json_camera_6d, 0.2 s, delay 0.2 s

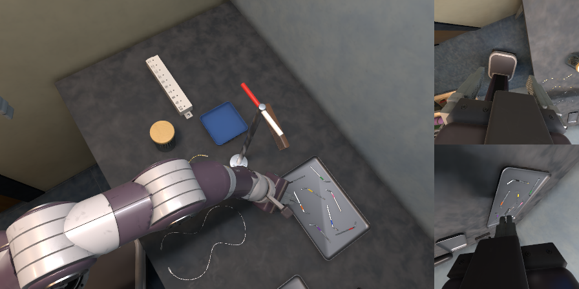R 203 154 834, 66 30 69, 43 -90 -2, 3. L -534 -72 674, -5 34 94, 100 -6 8, 94. Base. Camera 922, 5 -34 -94
{"right": {"position": [0.203, 0.154, 0.834], "rotation": [-0.616, -0.317, 0.721, 0.434, -0.900, -0.025], "gripper": 0.003}, "left": {"position": [-0.534, -0.072, 0.674], "rotation": [-0.083, -0.937, 0.339, 0.995, -0.061, 0.076], "gripper": 0.094}, "base": [0.000, 0.000, 0.000]}

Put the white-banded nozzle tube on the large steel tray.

{"right": {"position": [0.268, 0.166, 0.871], "rotation": [-0.701, -0.031, 0.712, 0.280, -0.931, 0.235], "gripper": 0.003}, "left": {"position": [-0.534, -0.072, 0.674], "rotation": [-0.083, -0.937, 0.339, 0.995, -0.061, 0.076], "gripper": 0.094}, "base": [0.000, 0.000, 0.000]}
